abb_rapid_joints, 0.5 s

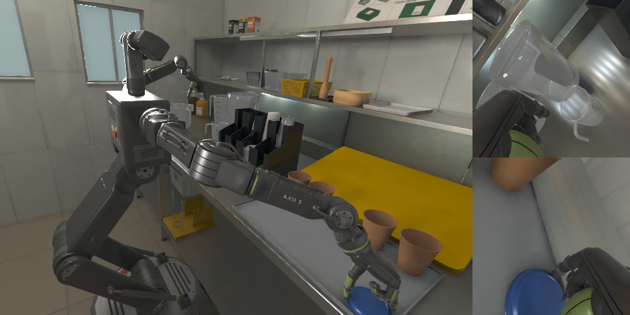R joints 90 92 -109 50 87 -39 9, 297 -839 27, -12 -11 -99, 67 -74 0, 55, tips 15 -1 125, 15 95 126, 6 43 74, -10 40 67, -22 39 59. L joints 126 74 -98 93 84 -81 10, 487 449 298, 3 17 -99, -100 9 -1, 69, tips 15 12 123, 15 -101 125, 6 -43 74, -9 -41 66, -21 -39 59. Torso joints 390. Base. Camera -211 -995 512, 54 76 -36, 83 -56 6
T_ROB_R: MoveAbsJ [90.2,92.0,-109.4,49.6,86.9,-39.5,9.5], vmax, fine, tool0;
T_ROB_R: g_MoveTo 54.9;
T_ROB_R: Set_thumb [15.3,-0.7,124.6];
T_ROB_R: Set_index [15.3,95.1,125.8];
T_ROB_R: Set_middle [6.2,43.1,73.8];
T_ROB_R: Set_ring [-9.9,40.0,66.5];
T_ROB_R: Set_little [-21.5,39.0,59.5];
T_ROB_L: MoveAbsJ [126.2,74.0,-98.1,93.2,84.4,-81.3,10.1], vmax, fine, tool0;
T_ROB_L: g_MoveTo 68.9;
T_ROB_L: Set_thumb [15.2,11.8,123.1];
T_ROB_L: Set_index [15.1,-100.8,125.2];
T_ROB_L: Set_middle [6.0,-43.4,73.9];
T_ROB_L: Set_ring [-9.4,-40.6,65.7];
T_ROB_L: Set_little [-21.3,-38.9,59.2];
Set_torso [390.4];
Set_base [0.0,0.0,0.0];

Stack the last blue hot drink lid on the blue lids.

T_ROB_R: MoveAbsJ [89.7,91.8,-109.5,49.3,87.4,-39.1,9.3], vmax, fine, tool0;
T_ROB_R: g_MoveTo 37.1;
T_ROB_R: Set_thumb [14.9,5.0,125.5];
T_ROB_R: Set_index [15.1,90.3,126.8];
T_ROB_R: Set_middle [6.2,43.1,70.8];
T_ROB_R: Set_ring [-9.9,40.0,63.5];
T_ROB_R: Set_little [-20.5,39.0,57.5];
T_ROB_L: g_MoveTo 69.1;
T_ROB_L: Set_thumb [15.1,12.0,123.5];
T_ROB_L: Set_index [15.0,-105.0,123.5];
T_ROB_L: Set_middle [6.0,-43.7,73.7];
T_ROB_L: Set_ring [-9.5,-39.8,65.2];
T_ROB_L: Set_little [-20.7,-39.1,58.7];
Set_base [0.0,0.2,0.0];
